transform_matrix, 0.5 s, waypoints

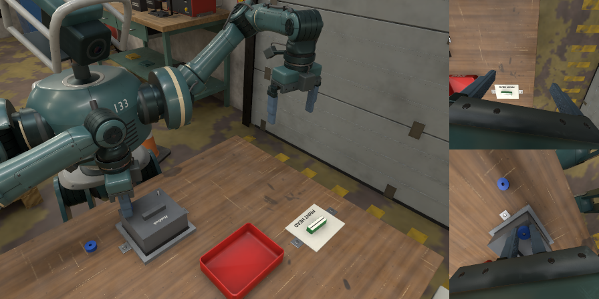R 317 -3 78, 1 0 -100, -99 16 -1, 23. L 332 430 208, 0 0 -100, 0 100 0, 110. Base. Camera 843 -44 586, -71 39 -59, 49 87 0
right matrix: -0.157 -0.988 0.006 0.317 -0.988 0.157 -0.004 -0.003 0.003 -0.006 -1.000 0.078; gripper: 0.023
left matrix: -1.000 -0.001 0.001 0.332 -0.001 1.000 -0.001 0.430 -0.001 -0.001 -1.000 0.208; gripper: 0.110
base: 0.000 0.000 0.000

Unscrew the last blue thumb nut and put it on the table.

right matrix: -0.536 -0.844 0.003 0.317 -0.844 0.536 -0.007 -0.003 0.004 -0.006 -1.000 0.078; gripper: 0.038
left matrix: -1.000 -0.001 0.001 0.332 -0.001 1.000 0.000 0.430 -0.001 0.000 -1.000 0.209
